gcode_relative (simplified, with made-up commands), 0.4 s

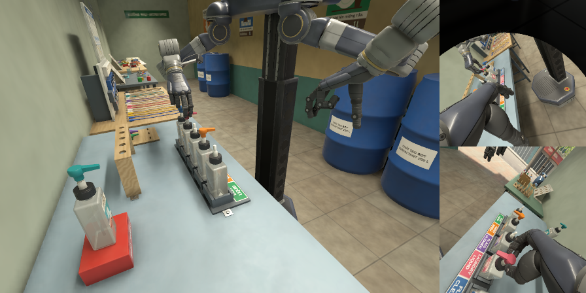R 420 17 991, 0 0 -100, 32 95 0, 18, tips 14 29 124, 24 62 125, 5 63 125, -10 43 56, -22 42 51. L 242 450 1035, -1 0 -100, 0 100 0, 94, tips 15 8 124, 24 -101 125, 6 -101 125, -10 -40 66, -21 -39 60. Base. Camera 759 663 1222, -53 -71 -46, -79 62 -5

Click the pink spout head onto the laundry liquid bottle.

T1 G91 G1 X-0.3 Y-0.3 Z17.8 A-0.1 B0.1 C0.0 S35.3
T1 M100 (thumb) 0.8 -9.8 0.3
T1 M100 (index) 0.1 11.9 0.5
T1 M100 (middle) -0.1 10.8 0.5
T1 M100 (ring) 0.5 -1.6 3.2
T1 M100 (little) 0.6 -2.0 3.1
T2 G91 G1 X-0.1 Y-0.1 Z0.1 A0.0 B0.0 C0.0 S93.8
